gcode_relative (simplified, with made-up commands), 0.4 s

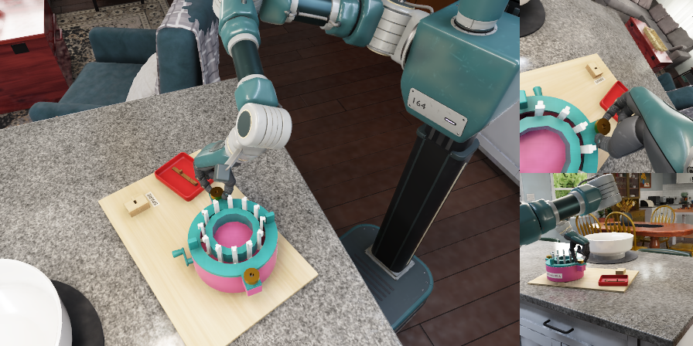R 550 -161 106, 2 6 -100, 39 -92 -5, 13, tips 15 28 124, 15 67 125, 6 45 63, -10 43 56, -22 42 51. Base. Camera 785 282 721, -41 -52 -75, -78 62 -1

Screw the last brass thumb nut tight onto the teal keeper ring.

G91 G1 X0.1 Y-1.1 Z0.2 A-0.7 B-1.6 C23.9 S19.0
M100 (thumb) -0.1 -4.4 0.1
M100 (index) -0.3 4.9 0.3
